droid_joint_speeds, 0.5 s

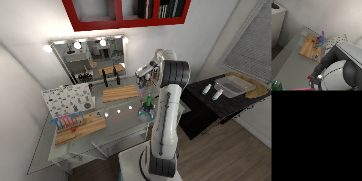R joints 28 27 81 -3 116 -155, 560 -123 352, -8 9 -99, 8 99 9, 0, tips 23 57 176, 26 77 178, 9 64 89, -14 61 79, -31 60 72. Torso joints 559. Base. Camera 19 127 873, 68 -25 -69, -34 -94 0

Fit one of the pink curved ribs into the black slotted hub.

[0.14, -0.04, 0.19, -0.01, -0.07, -0.15, 1.00, 0.003, 0.000, 0.000, 0.002, -0.002, -0.001, 0.000, 0.000, 0.000, 0.000, 0.000, 0.000, 0.000, 0.000, 0.000, 0.000, 0.000, 0.000, 0.000]
